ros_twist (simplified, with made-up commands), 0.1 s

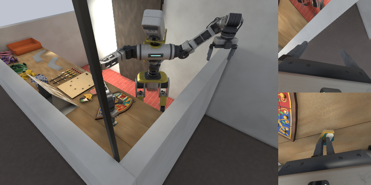R 510 -320 132, 0 0 -100, 64 77 0, 11. L 377 339 539, 0 0 -100, 0 100 0, 110. Base. Camera 1160 -124 960, -75 0 -66, 0 100 -1

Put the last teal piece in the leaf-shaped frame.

right_twist: {linear: {x: 0.000, y: 0.000, z: 0.000}, angular: {x: 0.00, y: 0.00, z: 0.00}}
right_gripper: {position: 0.000}
left_twist: {linear: {x: 0.000, y: 0.000, z: 0.000}, angular: {x: 0.00, y: 0.00, z: 0.00}}
left_gripper: {position: 0.110}
cmd_vel: {linear: {x: -0.080, y: 0.003}, angular: {z: -0.51}}
